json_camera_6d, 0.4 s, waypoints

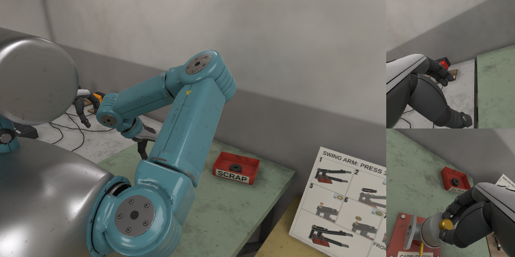R -120 99 844, -1 88 47, 90 -19 38, 18, tips 11 30 124, 22 62 126, 3 63 126. L -350 -42 964, 29 77 57, -17 62 -76, 70, tips 16 -4 124, 22 -89 125, 4 -89 125. Base. Camera 1460, 1 -88 -47
{"right": {"position": [-0.120, 0.099, 0.844], "rotation": [-0.428, -0.432, 0.794, 0.904, -0.192, 0.383], "gripper": 0.018, "thumb": [0.011, 0.030, 0.124], "index": [0.022, 0.062, 0.126], "middle": [0.003, 0.063, 0.126]}, "left": {"position": [-0.350, -0.042, 0.964], "rotation": [0.942, -0.126, -0.310, -0.167, 0.624, -0.764], "gripper": 0.070, "thumb": [0.016, -0.004, 0.124], "index": [0.022, -0.089, 0.125], "middle": [0.004, -0.089, 0.125]}, "base": [0.000, 0.000, 0.000]}

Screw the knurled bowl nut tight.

{"right": {"position": [-0.118, 0.101, 0.843], "rotation": [-0.430, -0.428, 0.795, 0.903, -0.191, 0.385], "gripper": 0.032, "thumb": [0.014, 0.020, 0.124], "index": [0.021, 0.073, 0.125], "middle": [0.003, 0.073, 0.126]}, "left": {"position": [-0.350, -0.042, 0.963], "rotation": [0.943, -0.126, -0.309, -0.167, 0.624, -0.763], "gripper": 0.070, "thumb": [0.016, -0.003, 0.124], "index": [0.022, -0.089, 0.125], "middle": [0.004, -0.090, 0.125]}, "base": [0.000, 0.000, 0.000]}
